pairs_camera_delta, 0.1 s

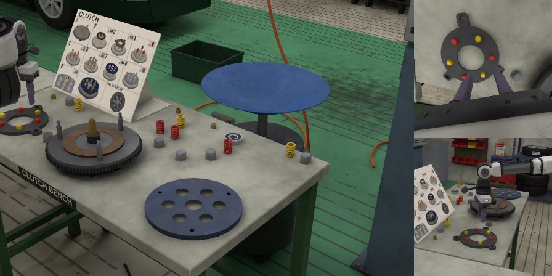R -570 -119 1719, 0 88 47, 99 8 -14, 46. Base. Camera 820, 1 -88 -48

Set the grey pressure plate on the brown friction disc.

position x=-27 y=+14 z=+31 rotation rx=+0.3 ry=-0.1 rz=+0.2 | base forward=+0 left=+0 turn_left=+0.0
